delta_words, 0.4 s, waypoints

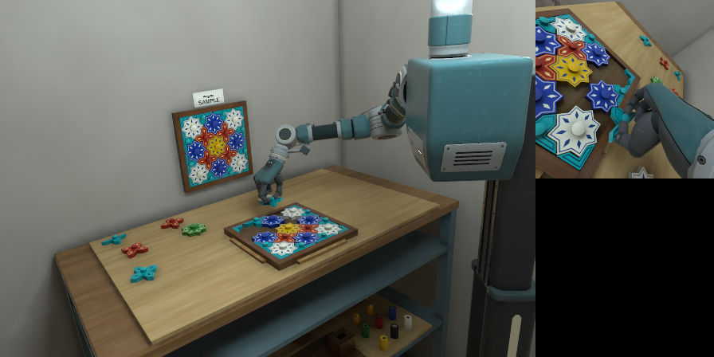R -29 512 1244, 0 100 0, -74 0 -67, 4, tips 18 33 106, 18 60 108, 6 45 63, -10 43 56, -22 42 51. Base. Camera 580, -3 33 94, 100 8 0

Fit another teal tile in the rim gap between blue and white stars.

R right 15 down 8 near 14 ccw 16 close 4t501507497i501493497m500500500r500499500l501499501 B500500500
